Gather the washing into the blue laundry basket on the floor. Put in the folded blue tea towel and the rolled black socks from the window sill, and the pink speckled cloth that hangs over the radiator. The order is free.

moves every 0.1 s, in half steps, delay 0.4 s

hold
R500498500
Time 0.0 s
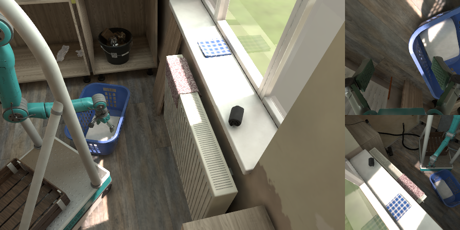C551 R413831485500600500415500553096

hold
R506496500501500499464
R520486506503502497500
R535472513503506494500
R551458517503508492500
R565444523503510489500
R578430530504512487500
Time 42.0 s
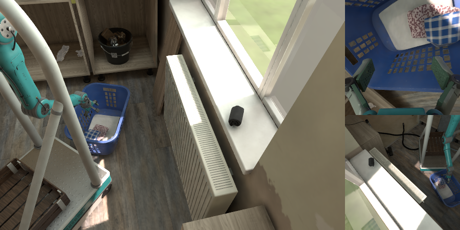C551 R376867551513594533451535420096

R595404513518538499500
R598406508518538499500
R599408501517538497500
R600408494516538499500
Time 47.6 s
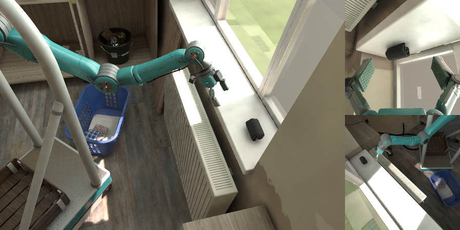C551 R563703434557577471546500589096

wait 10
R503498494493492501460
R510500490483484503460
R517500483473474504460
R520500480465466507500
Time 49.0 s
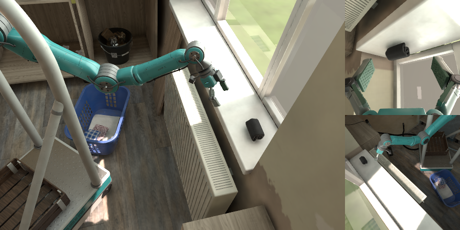C551 R563703434557577471546500589096

R524502473456460510500
R528502472448454512460
R528500472445452515460
R528498475445452515460
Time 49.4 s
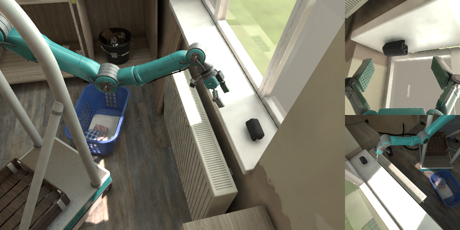C551 R567703431560573467528519594090

R527498476442454515460
R526500478440454517460
R524500479442456518462
R523500480440458519500
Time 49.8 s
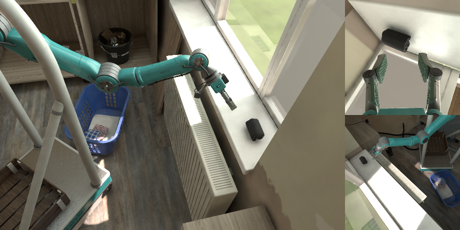C551 R573704425565566461491557582053

R523500483439458518500
R523500483439458518500
R520500483439460521500
R520498486438462522500
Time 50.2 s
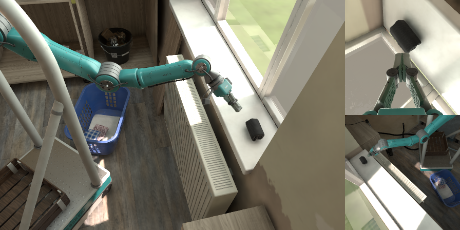C551 R578704421570558457463580547000

R520498489438462522500
R518500490438464522500
R517502489436464521500
R517502492436464521500
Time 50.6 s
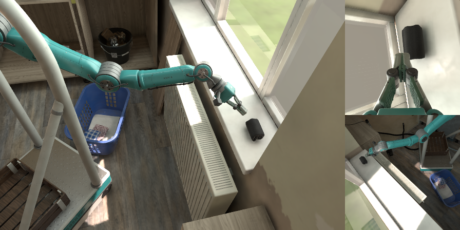C551 R584705418575549455443582493000

R516502493438468522500
R514502497439470521500
R513500499448472518500
R510500499457478514500
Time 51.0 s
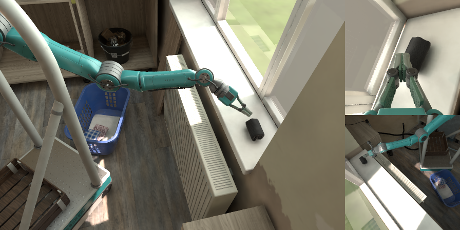C551 R589705416581539455441550437000

R506500500467484510500
R503500500477490505500
R500498497489494503500
R499498499
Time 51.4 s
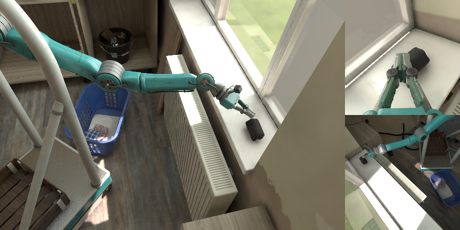C551 R592706415584533457450515414000

hold
hold
hold
hold
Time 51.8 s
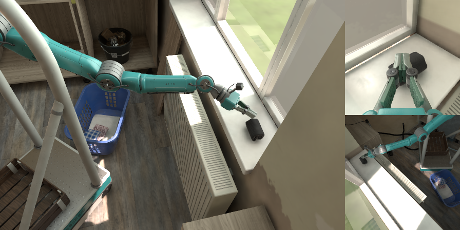C551 R593706415586531458456500410000

R497496497
hold
hold
hold
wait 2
